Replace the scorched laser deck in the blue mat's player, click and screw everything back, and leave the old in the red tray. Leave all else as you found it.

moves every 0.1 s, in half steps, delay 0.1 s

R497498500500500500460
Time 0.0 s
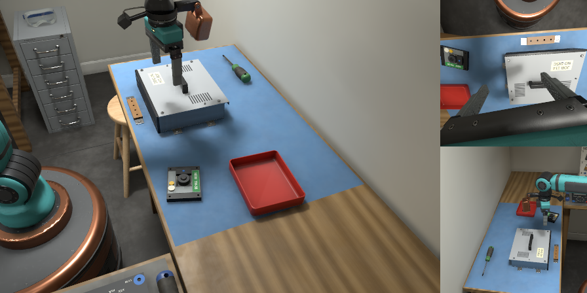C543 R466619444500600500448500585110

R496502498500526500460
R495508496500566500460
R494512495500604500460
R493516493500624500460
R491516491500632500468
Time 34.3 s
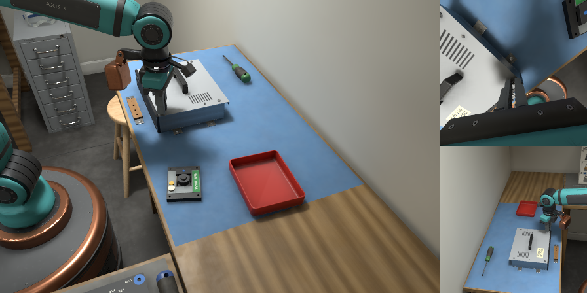C543 R462645438500600500484500401007

R497484500500586500500
R497480500500620500500
R497478500499632498500
R492480506499634498500
R483482510500636500500
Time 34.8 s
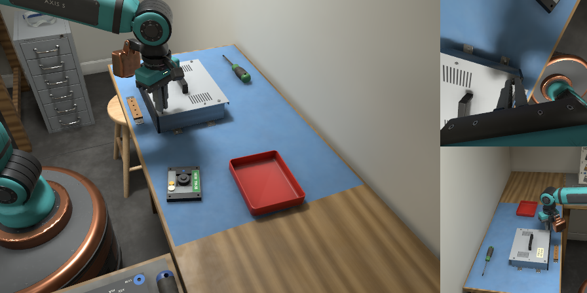C543 R462642438500600500433500426007

R471488518502634499500
R459492525502632499500
R451496531502632499500
R448498535500630500500
R448498535500630500500
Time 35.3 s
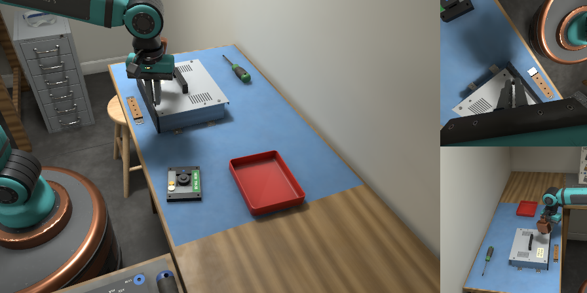C543 R456640442500600500401500515007

R448498535500632500500
R447498533500632500500
R452504529500632500500
R458510528500630500500
R470520519500632500500
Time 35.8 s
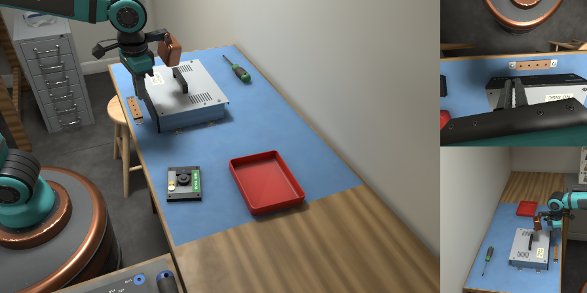C543 R445640449499600500455500589007

R478532514500634500500
R487542507500636500500
R492548503500634500500
R496550501499608498500
R499550498499570498500
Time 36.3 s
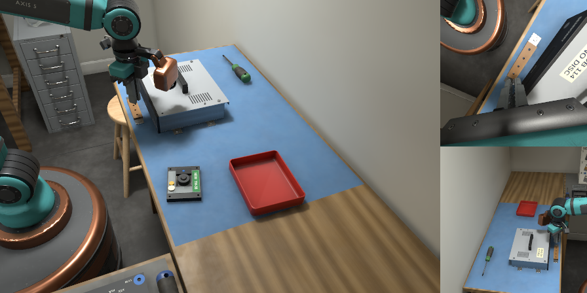C543 R441646452499600500541500591007

R499538498499534498500
R499520498500514500500
hold
hold
R498498501
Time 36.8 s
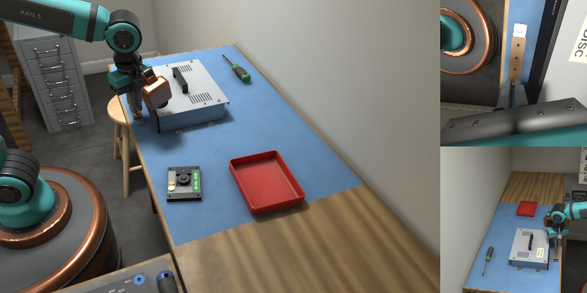C543 R441654452500600500574500567007

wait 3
R499500498
R499502498
R499506498
R497508500
R498510501
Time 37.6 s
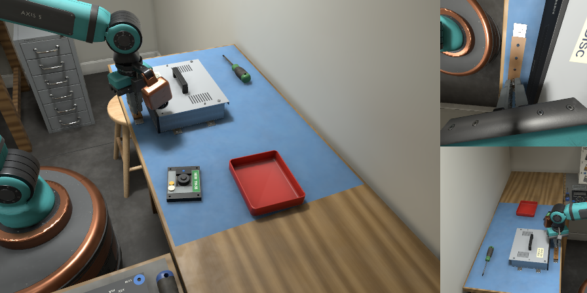C543 R441655452500600500574500567007

R498510501
R500508500
hold
hold
R497498500
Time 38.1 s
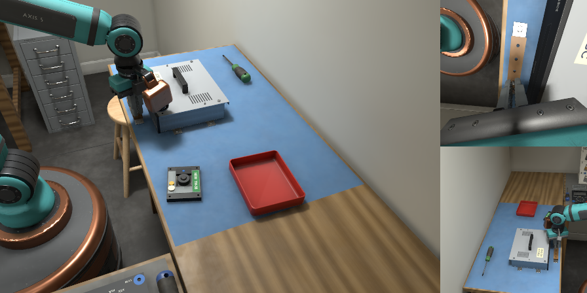C543 R441657452500600500574500567007

hold
hold
R497498500500500500510
R499498498500500500509
hold
R499480498500506500500
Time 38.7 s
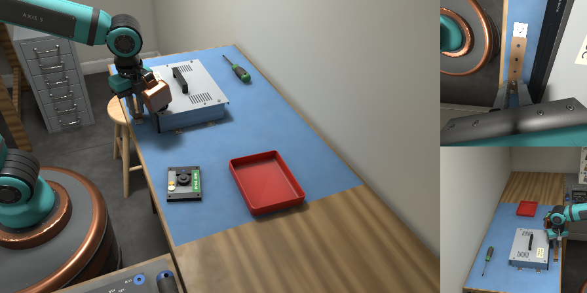C543 R441657452500600500574500567017

R500458500500518500500
R506426498500544500500
R518408497500572500500
R550418494500592500500
R588444489500600500500
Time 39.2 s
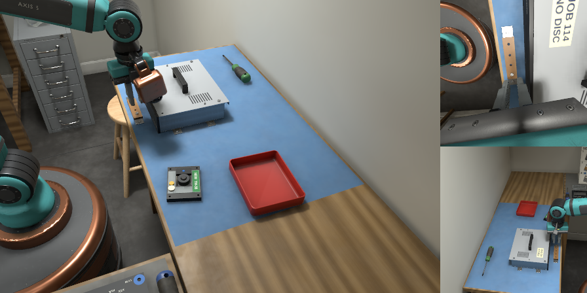C543 R443646452500600500590500544016

R624474485500604500500
R645490482500606500500
R652496489500606500500
R654498498500606500500
R653498511500606500500
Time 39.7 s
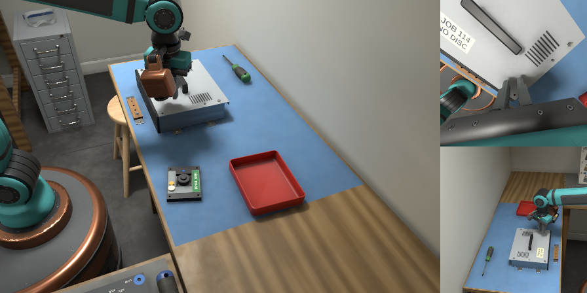C543 R470640449500600500595500469016

R649500519500606500500
R627506522499602498500
R598516520499596498500
R559522514499576498500
R527528507502552499500
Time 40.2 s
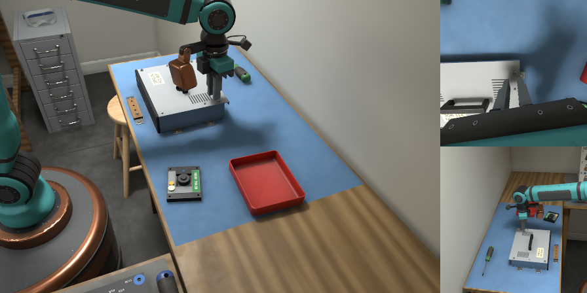C543 R497642453500600500549500413016

R507520503502526499500
R498512501
hold
hold
hold
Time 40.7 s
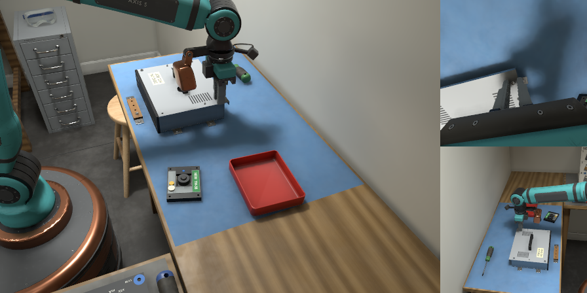C543 R500646453500600500534500406016

R497498500500454500484
R497496500499408498500
R497496500499370498500
R497496500499360498500
R497496500500358500500
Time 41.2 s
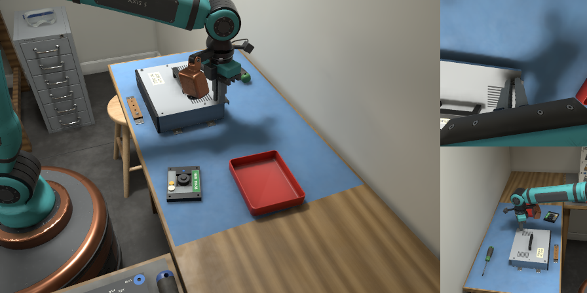C543 R500646453500600500576500435008

R497496500500358500500
R497496500500356500500
R497498500499356498500
R497498500499356498500
R497496500499358498500
